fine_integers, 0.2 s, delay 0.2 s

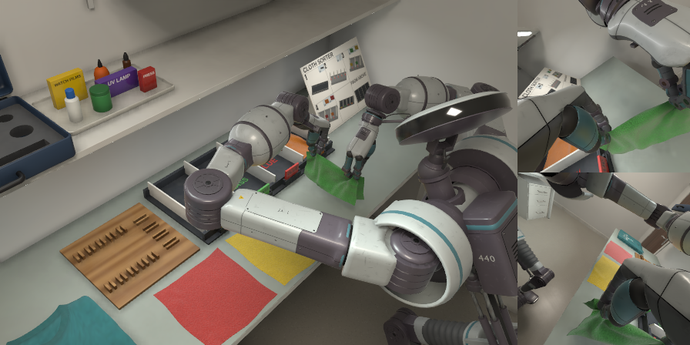R 443 -138 158, 0 2 -100, -3 100 2, 0, tips 14 51 152, 26 61 154, 5 64 156. L 616 -138 161, 0 -3 -100, -3 100 -3, 0, tips 22 -51 153, 31 -66 155, 6 -62 154. Base. Camera -143 965 1131, 53 -57 -63, -72 -69 2
44349,-13766,15812,522,-31393,-253,0,1447,5140,15152,2612,6070,15402,493,6442,15573,61567,-13772,16106,513,-31385,482,0,2195,-5103,15266,3127,-6630,15471,594,-6158,15372,0,0,0

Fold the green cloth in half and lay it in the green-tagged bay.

45245,-13230,16370,524,-31395,-795,0,2412,7486,14225,2813,4348,14690,617,5382,14949,62403,-13268,16525,505,-31389,1168,0,2415,-7519,14260,2917,-4937,14769,621,-5549,15032,-12,-1,-1
